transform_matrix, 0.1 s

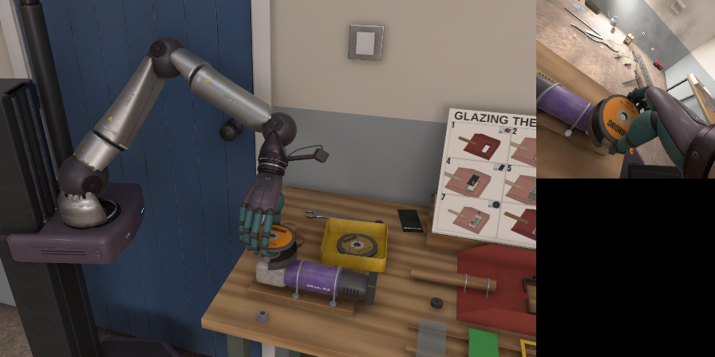R 513 -155 122, -2 -10 -99, -25 -96 10, 89, tips 15 -7 124, 21 99 125, 4 95 125, -13 91 121, -28 93 108. Base. Camera 577 -1032 735, -6 88 -47, 100 6 -2
matrix: 0.968 -0.249 -0.020 0.513 -0.250 -0.963 -0.102 -0.155 0.006 0.104 -0.995 0.122; gripper: 0.089; thumb: 0.015 -0.007 0.124; index: 0.021 0.099 0.125; middle: 0.004 0.095 0.125; ring: -0.013 0.091 0.121; little: -0.028 0.093 0.108
base: 0.000 0.000 0.000

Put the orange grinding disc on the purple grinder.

matrix: 0.968 -0.250 -0.012 0.513 -0.250 -0.963 -0.099 -0.154 0.013 0.098 -0.995 0.120; gripper: 0.074; thumb: 0.016 0.041 0.124; index: 0.020 0.066 0.125; middle: 0.005 0.079 0.124; ring: -0.012 0.088 0.122; little: -0.028 0.093 0.107
